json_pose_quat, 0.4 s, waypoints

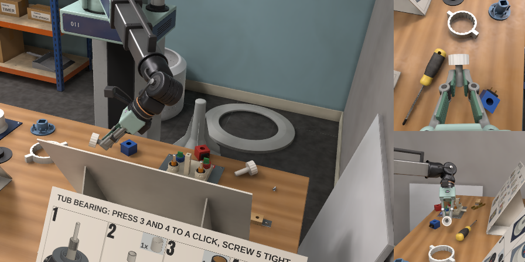R 631 289 71, 16 -63 -76, -97 -25 1, 13. Base. Camera 1582 765 752, -83 -20 -51, -28 96 8
{"arm": {"position": [0.631, 0.289, 0.071], "rotation": [0.213, 0.742, -0.576, 0.270], "gripper": 0.013}, "base": [0.000, 0.000, 0.000]}

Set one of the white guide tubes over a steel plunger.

{"arm": {"position": [0.627, 0.338, 0.129], "rotation": [0.060, 0.786, -0.611, 0.075], "gripper": 0.009}, "base": [0.000, -0.001, 0.000]}
